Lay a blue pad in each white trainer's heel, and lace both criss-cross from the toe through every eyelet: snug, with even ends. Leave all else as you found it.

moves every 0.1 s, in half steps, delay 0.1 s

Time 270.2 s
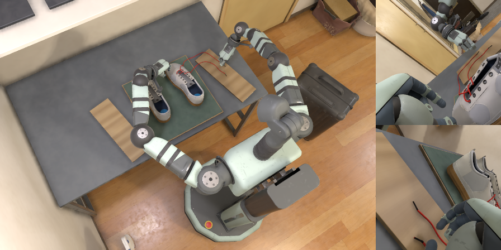C569 R574865472500600500435500424009t514524590i515555591m505536562r491534555e619796432 L499833440522595522441530425009t513476605i513445606m505463562r492466555e478790344

R503536497t500502499i500497499m500500499r500500499
R502524494t500502500i500499500m500500501r499500500
R501510496t500502499i500498499m500500501
R501502496t501500501i500500501r500500501
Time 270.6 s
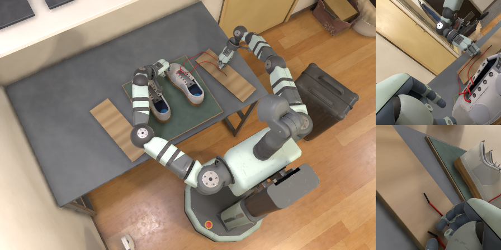C569 R574873473501600500434500425007t514525590i515554591m505536562r491534555e618802432 L499833440522595522441530425009t513476605i513445606m505463562r492466555e478790344

Rt501500500i500499500
Ri500501501
hold
R501498496
R501500496
R501502496
R501502496
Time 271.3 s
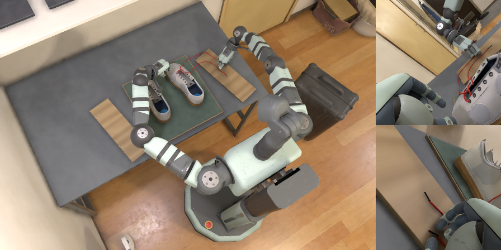C569 R574873473501600500434500425007t515525590i515554592m505536563r492534556e618803432 L499833440522595522441530425009t513476605i513445606m505463562r492466555e478790344

hold
hold
hold
R502502494
hold
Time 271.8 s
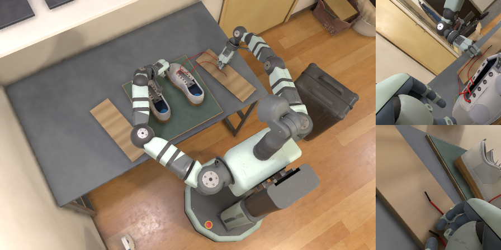C569 R574873473500600500434500425007t515525590i515554591m505536563r492534556e618804432 L499833440522595522441530425009t513476605i513445606m505463562r492466555e478790344

R503504497i499500501
hold
hold
hold
